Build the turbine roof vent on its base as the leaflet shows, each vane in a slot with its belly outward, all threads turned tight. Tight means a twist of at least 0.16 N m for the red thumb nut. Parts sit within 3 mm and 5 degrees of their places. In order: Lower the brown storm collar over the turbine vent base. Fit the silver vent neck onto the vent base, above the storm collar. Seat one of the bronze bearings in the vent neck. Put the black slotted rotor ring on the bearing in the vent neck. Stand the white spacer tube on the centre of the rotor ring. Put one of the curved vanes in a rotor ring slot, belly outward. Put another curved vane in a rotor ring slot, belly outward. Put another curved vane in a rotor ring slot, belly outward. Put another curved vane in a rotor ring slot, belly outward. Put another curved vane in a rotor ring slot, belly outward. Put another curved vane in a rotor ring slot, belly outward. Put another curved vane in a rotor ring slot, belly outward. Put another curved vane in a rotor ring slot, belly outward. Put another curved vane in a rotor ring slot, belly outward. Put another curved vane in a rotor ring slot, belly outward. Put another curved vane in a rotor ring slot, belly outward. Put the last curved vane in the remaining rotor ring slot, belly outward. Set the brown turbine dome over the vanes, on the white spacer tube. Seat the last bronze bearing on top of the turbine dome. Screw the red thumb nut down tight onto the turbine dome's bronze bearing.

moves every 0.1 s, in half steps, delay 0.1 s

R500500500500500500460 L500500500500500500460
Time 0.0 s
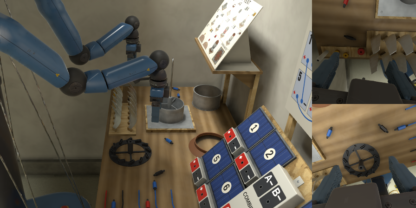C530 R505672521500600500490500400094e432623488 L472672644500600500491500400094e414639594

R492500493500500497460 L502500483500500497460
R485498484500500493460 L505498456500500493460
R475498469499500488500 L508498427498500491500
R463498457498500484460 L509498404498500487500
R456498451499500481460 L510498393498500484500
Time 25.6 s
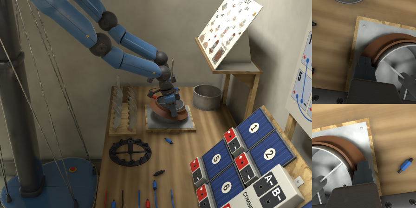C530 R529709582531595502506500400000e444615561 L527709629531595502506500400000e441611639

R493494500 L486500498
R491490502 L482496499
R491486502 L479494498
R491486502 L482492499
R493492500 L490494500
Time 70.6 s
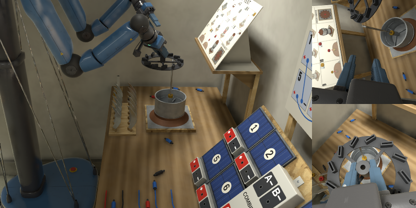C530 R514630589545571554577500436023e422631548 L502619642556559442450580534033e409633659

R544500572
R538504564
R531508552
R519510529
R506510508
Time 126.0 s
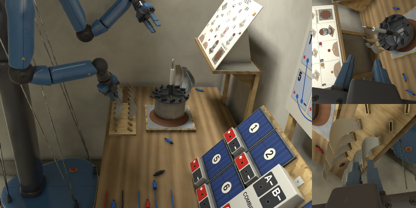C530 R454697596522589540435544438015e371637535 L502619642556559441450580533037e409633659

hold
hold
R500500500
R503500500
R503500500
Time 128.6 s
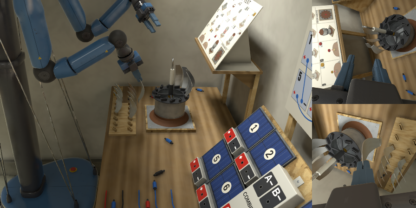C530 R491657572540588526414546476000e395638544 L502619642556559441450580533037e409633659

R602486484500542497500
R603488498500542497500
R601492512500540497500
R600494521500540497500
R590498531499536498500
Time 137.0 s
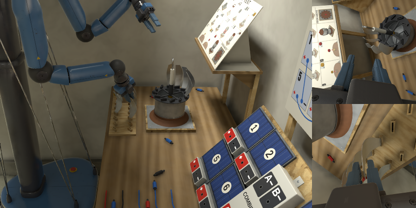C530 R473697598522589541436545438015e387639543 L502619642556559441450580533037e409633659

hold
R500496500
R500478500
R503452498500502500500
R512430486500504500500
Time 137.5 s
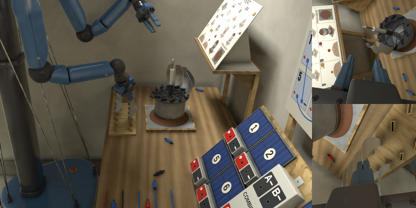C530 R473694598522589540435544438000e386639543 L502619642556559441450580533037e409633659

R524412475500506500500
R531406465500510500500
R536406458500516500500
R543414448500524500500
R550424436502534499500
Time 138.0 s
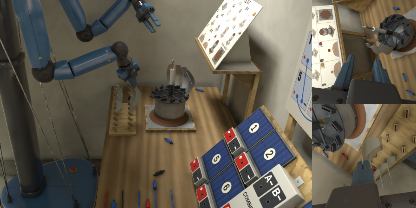C530 R481669589527589538429545445000e392639544 L502619642556559441450580533037e409633659

R557440426500544497500
R567456423499554498500
R585470440500560500500
R603478464500560497500
R610486488500556497500
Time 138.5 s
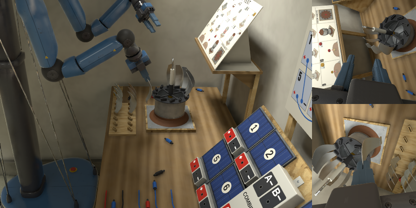C530 R500656571542588522413546484000e405637546 L502619642556559441450580533037e408633659

R610492511499550498500
R606494526499542498500
R595496537500536497500
R574500550500526497500
R554504560499516498500
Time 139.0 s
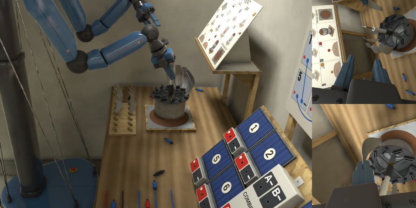C530 R528655576548587503414547521000e428628555 L502619642556559441450580533037e409633659

R534506562499508498500
R521504559
R510504540
R505502521
hold
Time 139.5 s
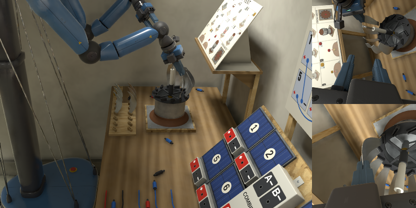C530 R535656589549587500416547525000e434623561 L502619642556559441450580533037e409633659

hold
R498500501
hold
hold
hold
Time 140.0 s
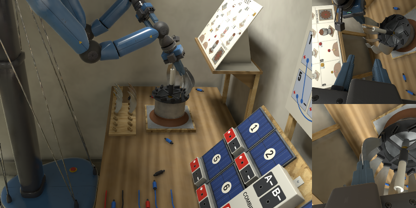C530 R535656590549587500416548525000e434623561 L502619642556559441450580533037e409633659

R499504498
R499510498500502503500
R499510498
R500508500
R500512500
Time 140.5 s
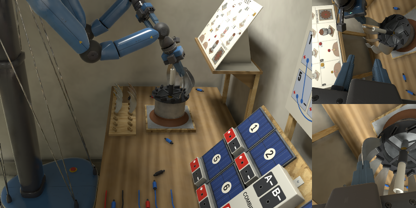C530 R535658589548588500415546526000e434623561 L502619642556559441450580533037e409633659

R498514501
R498510501
hold
hold
hold
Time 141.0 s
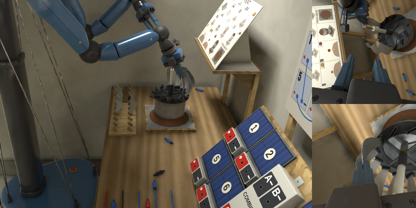C530 R535660590548588500415546526000e434623561 L502619642556559441450580533037e409633659

R500506500
R503512500500498500500
R511510504501486502500
R518502511501472502500
R519498516501466502500
R518498517500466500500
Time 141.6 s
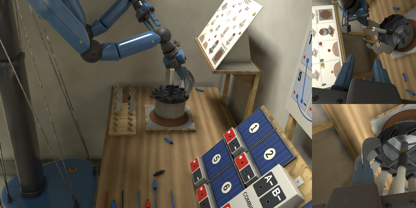C530 R538662591547588507412545513000e437621561 L502619642556559441450580533037e409633659

R516500518500466500500
R514498519500466500500
R513498520500466500500
R510498520499468498500
R504498512499480498500
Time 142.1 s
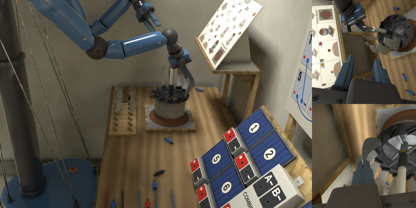C530 R542662597541589521412545484000e442617560 L502619642556559441450580533037e409633659

hold
hold
R502500499500500500515
hold
hold
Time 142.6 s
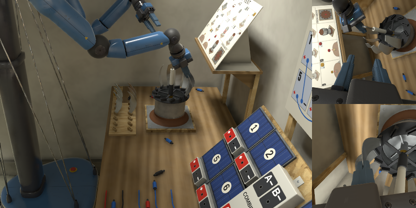C530 R543662598540589524413545479001e443616560 L502619642556559441450580533037e409633659

hold
R497496500
R488478494
R478460487
R467454472500496500500
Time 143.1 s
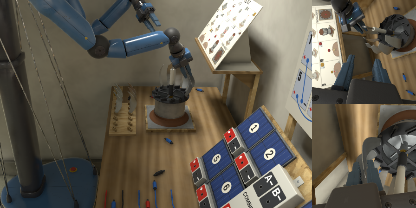C530 R541659597540588524413545479015e441618559 L502619642556559441450580533037e409633659

R456462458500490500500
R444484442500484500500
R434506432501478502500
R420518440501474502500
R409524455500474503500
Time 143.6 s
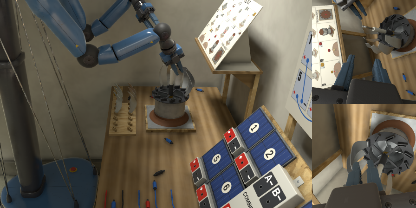C530 R527654583537588529417545468015e428628550 L502619642556559441450580533037e409633659

R401528481498478501500
R399528505500480500500
R398530521501482502500
R400530529500484503500
R401530531498484501500
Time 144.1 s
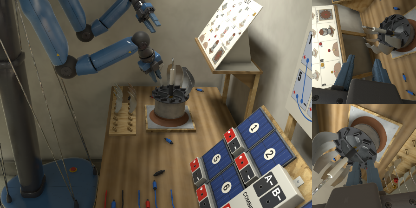C530 R499661582530588536425545452015e405637547 L502619642556559441450580533037e409633659

R402530533500484500500
R405534533501486502500
R407536536501488502500
R411538541500490500500
R412542543500492500500
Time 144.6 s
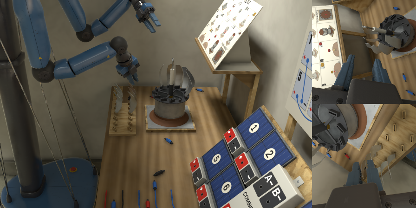C530 R473671591525589539431545443015e384639542 L502619642556559441450580533037e409633659

R416544545501492502500
R423546544501492502500
R440550540
R459556535501496502500
R483556530
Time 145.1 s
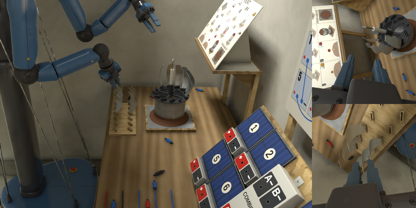C530 R453684603523589540435544439015e374638534 L502619642556559441450580533037e409633659

R501554524
R507548520
R508540517
R504522509
hold
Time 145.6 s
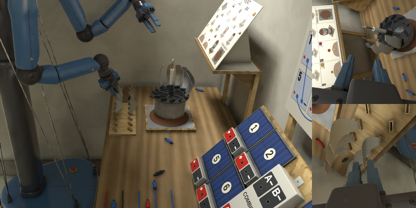C530 R453697609522589540435544438015e378638536 L502619642556559441450580533037e409633659

hold
R499498498500500500485
R500500500
hold
hold
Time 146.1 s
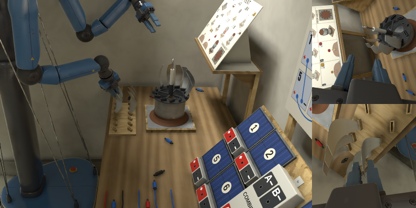C530 R453697609522589541435544438011e378638536 L502619642556559441450580533037e409633659

hold
hold
R499496498
R500478500
R500456497
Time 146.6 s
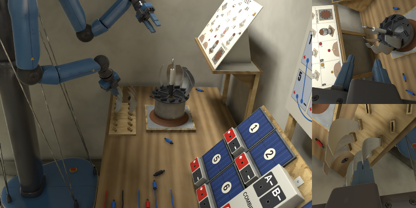C530 R454695609522589541435544438000e378638536 L502619642556559441450580533037e409633659

R510432487500504500500
R522414476500506500500
R533408468499510498500
R540412460499514498500
R550422450500516500500
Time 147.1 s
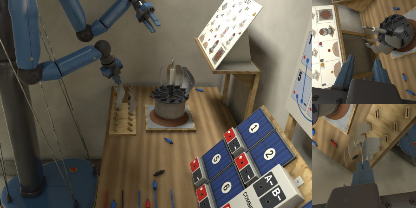C530 R460673602526589539431545443000e379638538 L502619642556559441450580533037e409633659

R559432442500520500500
R568446434500526500500
R574460428500530500500
R577470426500532497500
R581478425500534497500
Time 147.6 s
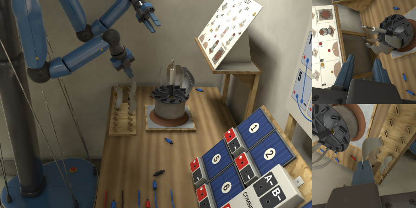C530 R478659584535588532419546462000e388639543 L502619642556559441450580533037e409633659

R589482432499536498500
R596484444499538498500
R601486462499542498500
R607488476499544498500
R608492495500542497500
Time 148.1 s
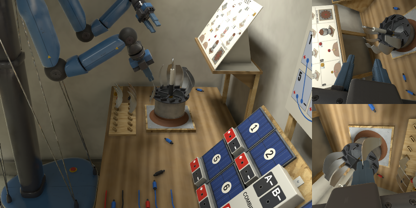C530 R505655570544588517411546494000e407636546 L502619642556559441450580533037e408633659

R607494510500542497500
R601496525500538497500
R590496538500534497500
R570500550500524497500
R550502557499514498500
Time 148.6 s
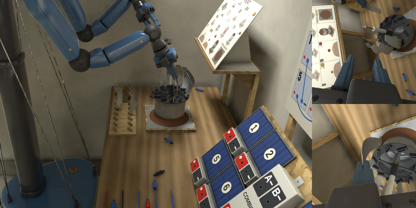C530 R530655578549587503415547522000e428628555 L502619642556559441450580533037e409633659

R531504559
R520504555502502499500
R510504537
R504502519
R502500506
